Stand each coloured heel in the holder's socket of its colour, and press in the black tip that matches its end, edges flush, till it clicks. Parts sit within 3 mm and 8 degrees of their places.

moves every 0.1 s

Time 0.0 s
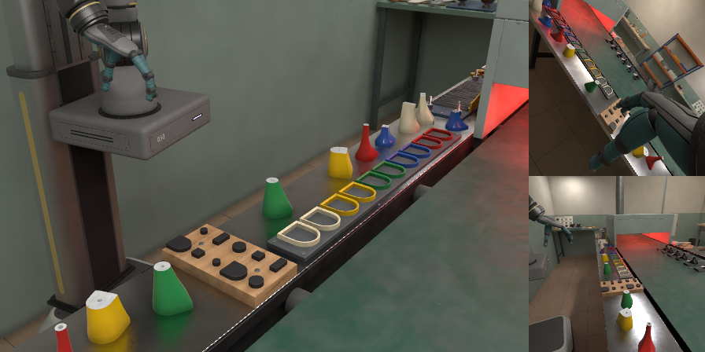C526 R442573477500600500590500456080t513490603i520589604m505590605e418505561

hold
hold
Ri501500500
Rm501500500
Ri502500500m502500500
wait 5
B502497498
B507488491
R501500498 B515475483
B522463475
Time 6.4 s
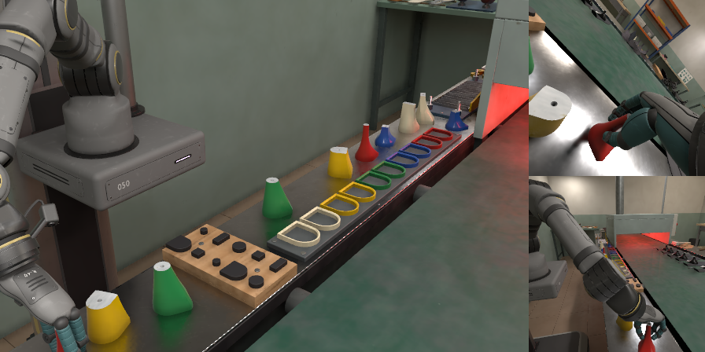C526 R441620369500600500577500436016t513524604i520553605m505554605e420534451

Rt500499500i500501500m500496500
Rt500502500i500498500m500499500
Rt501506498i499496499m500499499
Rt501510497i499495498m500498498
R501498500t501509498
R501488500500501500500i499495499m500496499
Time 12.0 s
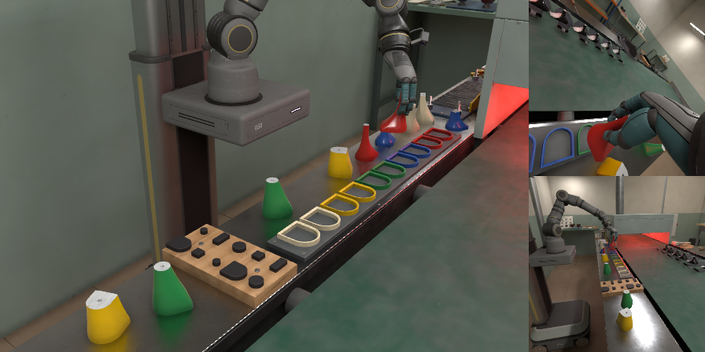C526 R575595519498600499504499400013t513526604i520550605m505551605e517516592

R552509553500518500500
R551513552500518500500
R550517550500517500500
R545524545500516501500
R537529537500514501500
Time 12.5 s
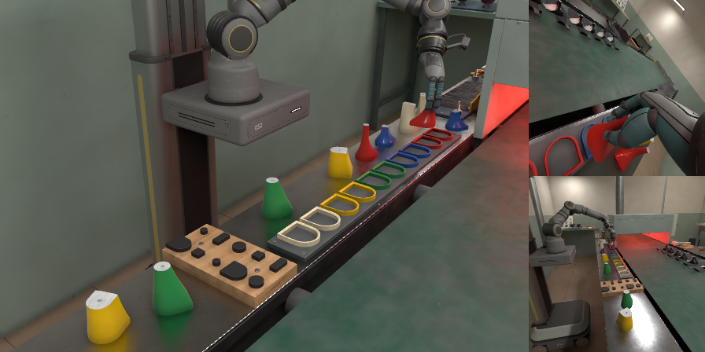C526 R595601540497600499479498402013t513526604i520550605m505551605e532533601

R525531525500510500500
R514528514500506500500
R506518505
hold
R500501499501501499500
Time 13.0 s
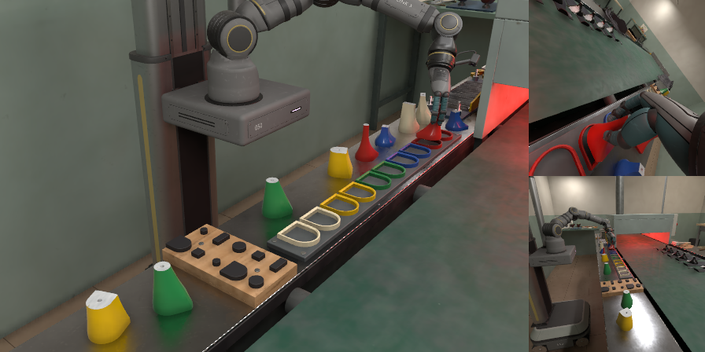C526 R602612547496600499470498405013t513526604i520550605m505551605e539544601

R499499499
hold
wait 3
R499498498
hold
hold
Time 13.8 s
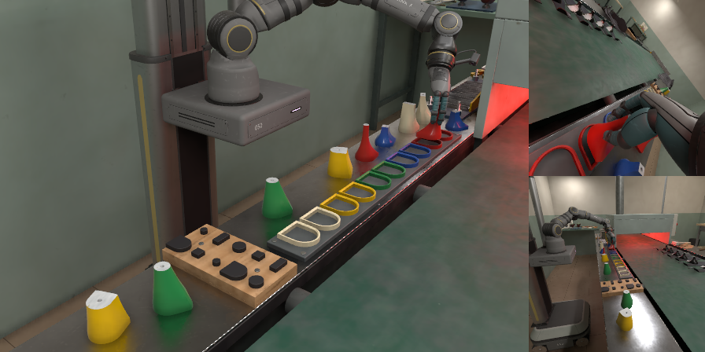C526 R602612547497600500469499405013t513526604i520550605m505551605e539543601

hold
hold
R500505499500499501500
R500510499
R500513499
R499511500
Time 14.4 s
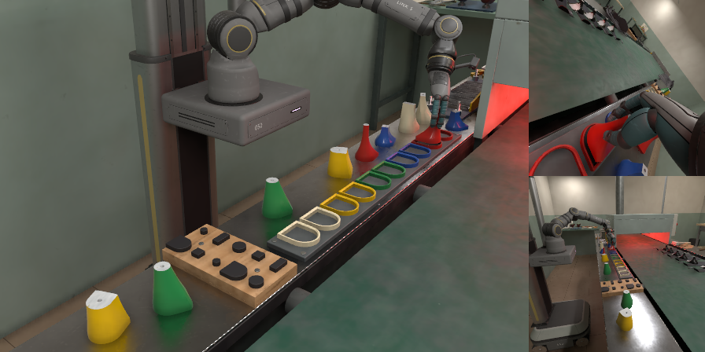C526 R602614547496600499469498405013t513526604i520550605m505551605e540545601

R499509500
R499507500
R500505499
hold
hold
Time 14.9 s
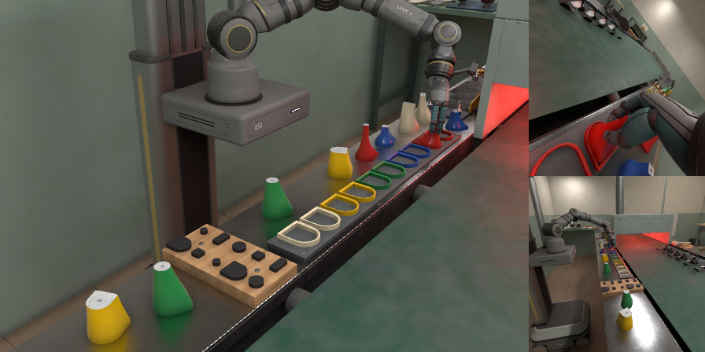C526 R602617547496600499470498405013t513526604i520550605m505551605e540546601

hold
Rt500506499i499497499m500497499
R499500500t501500500i500499500m500499500
Rt500499500i500501500m500501500
Rt500499500i500502500m500502500
R500500499t500498500i500502500m500503500
R500497499t500497500i500503500m500503500
R500487499t500494500i500508500m500506500
R499475499t500499500i500504500m500502500
R499460499t500498500i500505500m501504501
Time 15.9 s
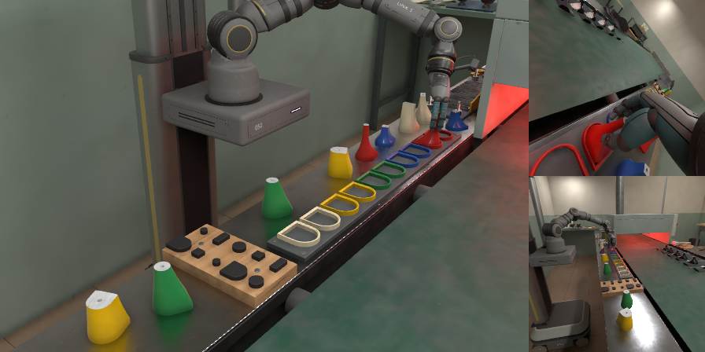C526 R602615547496600499469498405025t513520605i520557606m505557605e539544601

R496451500
R479457506500502499500m500502500
R458473512500504499500e467464523
R443492518500505498500
R439506518500505498500m500501500
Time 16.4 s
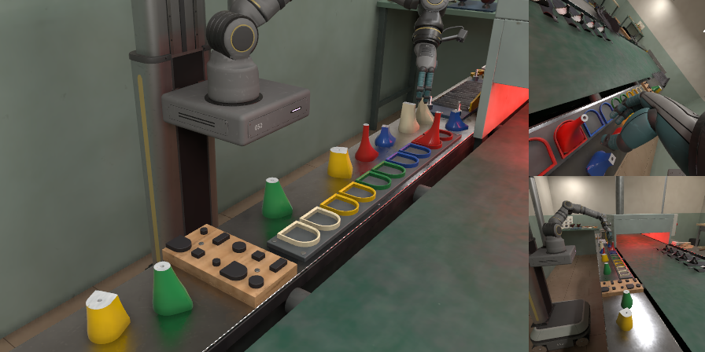C526 R593599550498600499467499406028t513519605i520560606m505560605e528530606

R449522515500504499500
R462533510500504499500
R478536505
R489530502501502500500
R496518500
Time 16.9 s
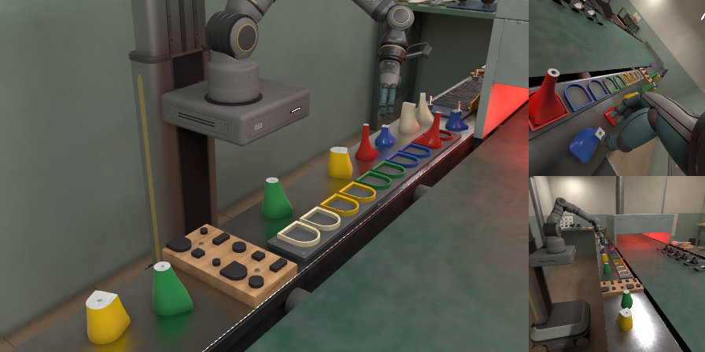C526 R575611555500600500462500408029t513519605i520560606m505560605e521527612

R499508499
R500502499500500500500
hold
hold
R500505500
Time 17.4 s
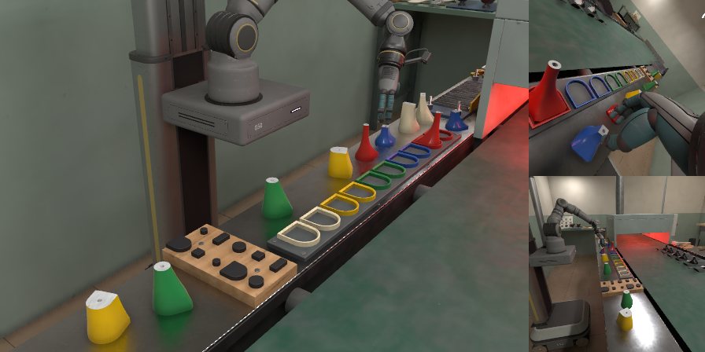C526 R575613555500600500461500408029t513519605i520560606m505560605e522528613

R500512500
R500516500500501500500
R500515499t500504500i500496500m500497500
R499512499t500506500i500494500m500495500
R499508499i500494500m500495500
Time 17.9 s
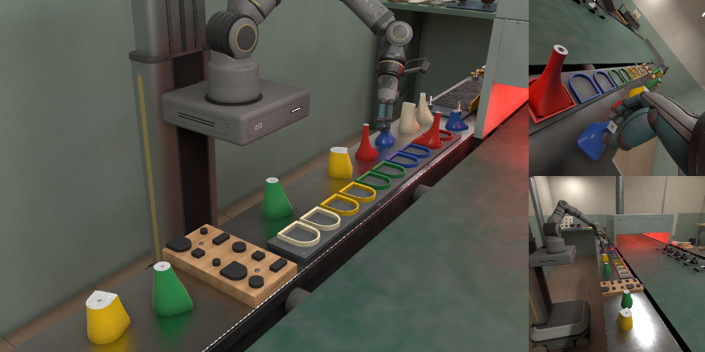C526 R575620555500600500460500408021t513523605i520556606m505557605e524531613

R499504499t500505500i500493500m500495500
R500502499t500505500i500493500m500495500
Rt500505500i500493500m500495500
Rt500500499i499499499m500495500
Rt500505498i499495498m500499499
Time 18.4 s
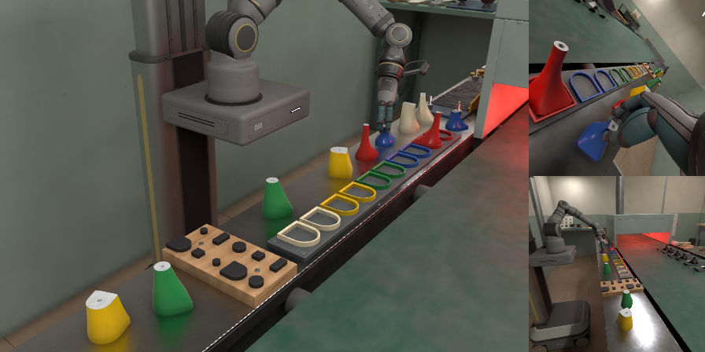C526 R575620555500600500460500408014t512524605i521551606m505551606e525531613

Rt501511497i498493498m500497498
Rt502517495i498492497m500495497
Ri498492497
Ri499491497
hold
R500501499
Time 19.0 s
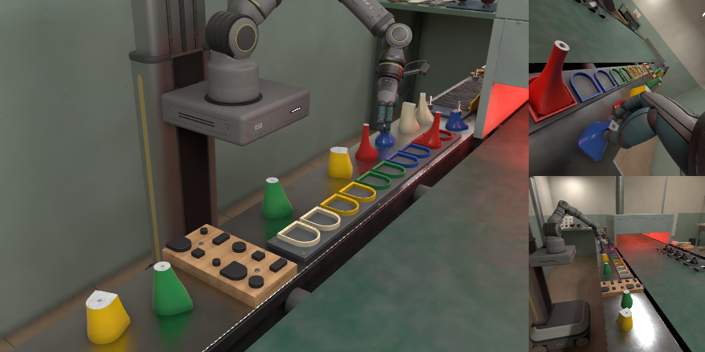C526 R575620555500600500460500408012t512526605i521551606m505552605e525531613

hold
hold
R500492498500495500500
R501483497500490500500
R505476492500481500500
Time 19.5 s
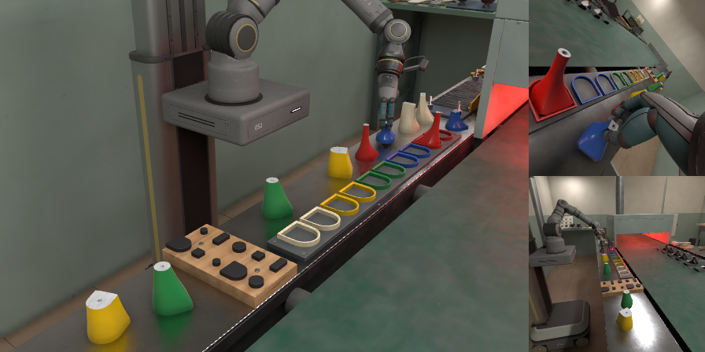C526 R575618555500600500465500406012t512526605i521550606m505552605e523529613

R510476486500474500500
R514482480500468500500
R516488477500465500500
R517494476500463500500
R518497476500463500500
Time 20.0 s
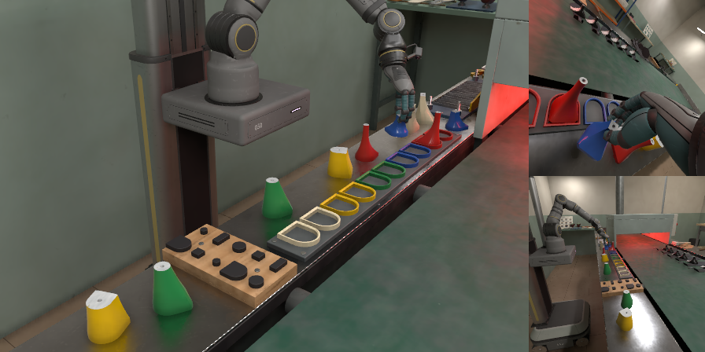C526 R582611546500600500519500402012t512526605i521550606m505552605e518521606

R518499476501463499500
R517500476501464499500
R516501477501466499500
R515502479500469499500
R512503483500475499500
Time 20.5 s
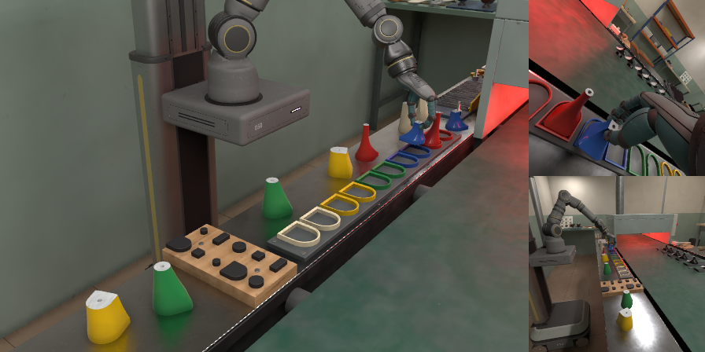C526 R590611536500600501566501425012t512526605i521550606m505552605e518516589

R508504488500481499500
R504503493500489500500
R502501497
hold
hold
hold
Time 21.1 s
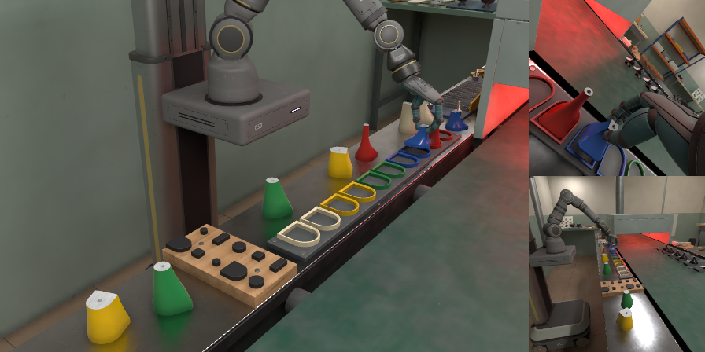C526 R591612534500600500576500434012t512526605i521550606m505552605e517516580

R499506499501501500500
R499511499502502500500
R499513499t503515495
R499510499501502500500
R499509500
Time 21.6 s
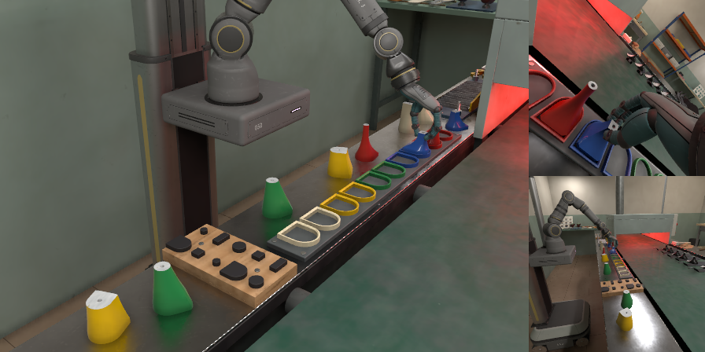C526 R591617534500600502574502433012t513526604i521551606m505552605e520517580

R500507500
R500505500
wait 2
Rt502511497i498493498m500496498
R499500499t501504499i499498499m500499499
Rt500499500i500501500m500501500
Rt500499500i500501500m500501500
Rt500498500i500502500m500502500
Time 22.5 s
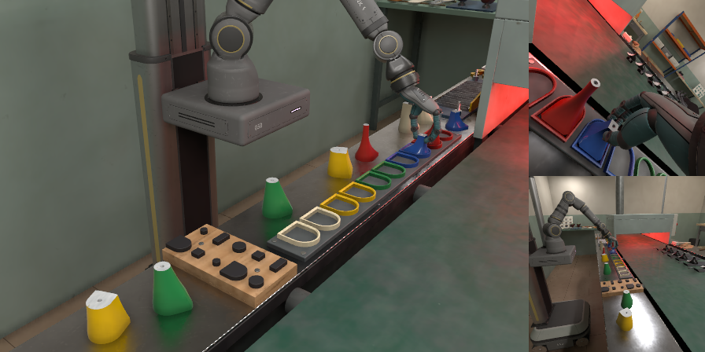C526 R591618534500600502574501432015t513525605i521552606m506553605e521518580

R500498499t500498500i500502500m500502500
R500489499500501500500t500494500i500507500m500505500
R499476500500503500500t500498500i500504500m500502501
R492462500500512500500t500494500i499507499m500507500
R483455500500521500500t500496500m500505500
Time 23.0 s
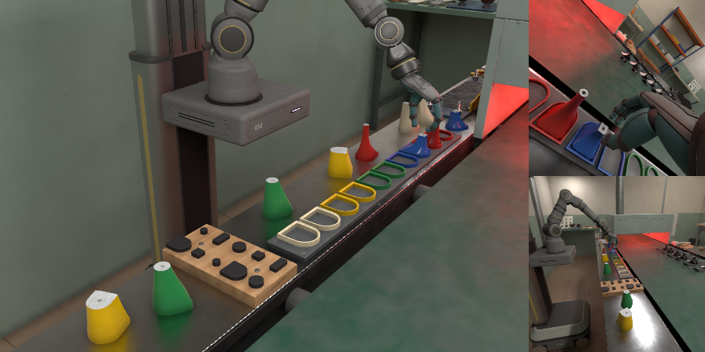C526 R590609534500600502568502426028t512519605i520559605m506559605e517515582

R470460499499530500500
R459471499499536501500
R451484498499538501500
R449493498499539501500
R451501498499537500500
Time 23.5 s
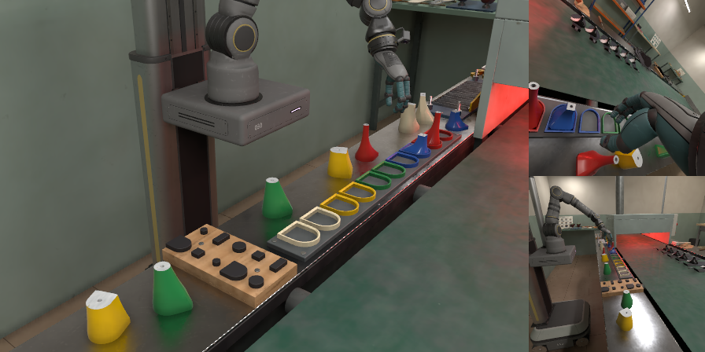C526 R571599534501600501519501402032t512517605i520562605m506562605e507511593

R456507499499533501500
R466512499499526501500
R477515499499519501500
R488511499499511500500
R494506499500505500500
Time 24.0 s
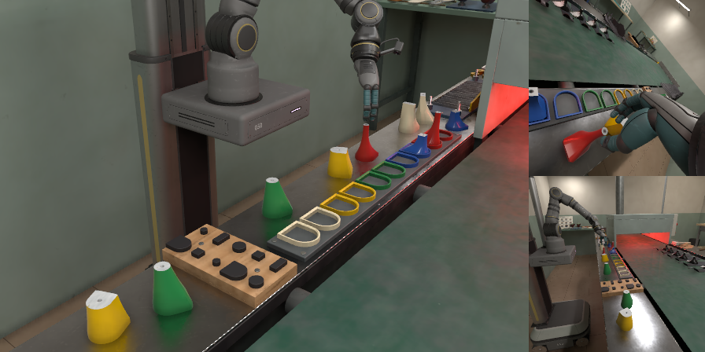C526 R559604533501600499487500401032t512517605i520562605m506562605e507512598

R498501499
hold
hold
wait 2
R501505500500501500500
R501511500500502501500
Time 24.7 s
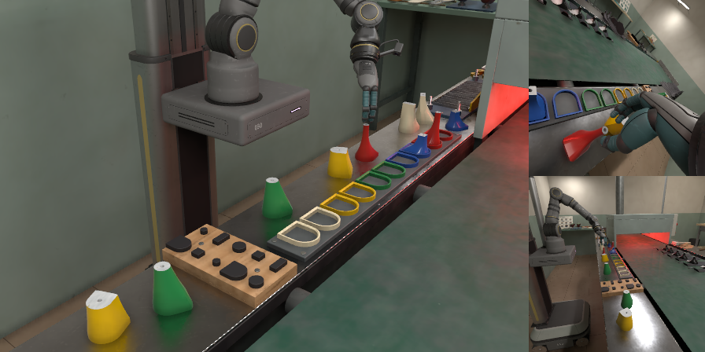C526 R559605534501600500486500401032t512517605i520562605m506562605e508512598

R500518500
R500523500
R500525499
R500525499
R499521499
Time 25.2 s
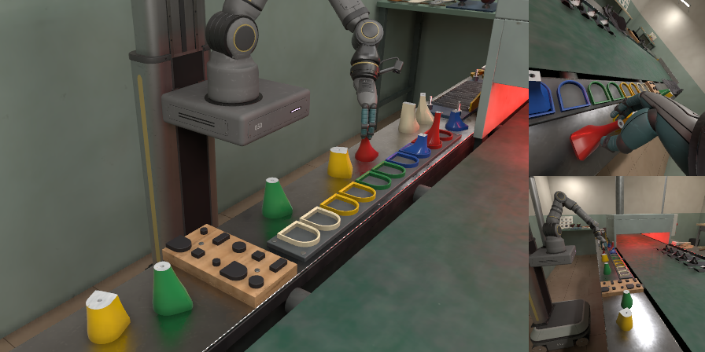C526 R559614534500600500484500401032t512517605i520562605m506562605e516517601

R499517499t500504500i500498500m500497500
R500511499t500507500i500496500m500495500
R500507499i500496500m500495500
R500504500t500506500i500496500m500495500
Rt500505500i500496500m500495500
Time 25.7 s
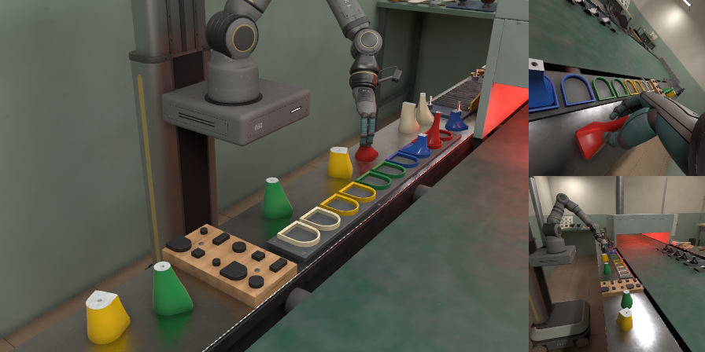C526 R559620534500600500484500401019t512524605i520557605m506556605e519520602

R500501499t500505500i500496500m500495500
Rt500500499i500496500m499500500
Ri500496500
Ri500496500
Rt500503500i499500500m500498500
Rt501508499i499499499m500496499
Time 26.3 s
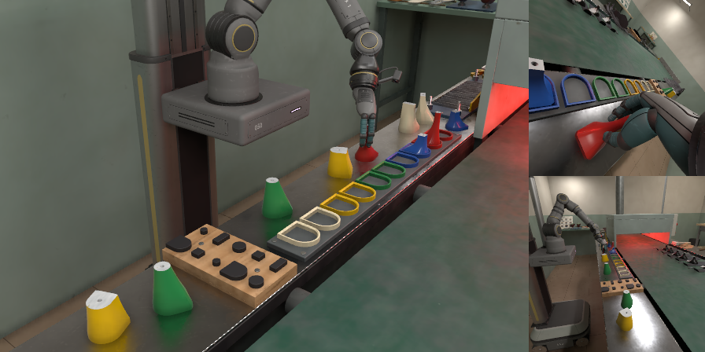C526 R559620534500600500484500401016t512525604i520553605m505554606e520520602

Rt501507499
R500498499
R500488500500497500500t501506498i500497499
R501475500500494500500t501507498m500496498
R504460502501488500500t500507498
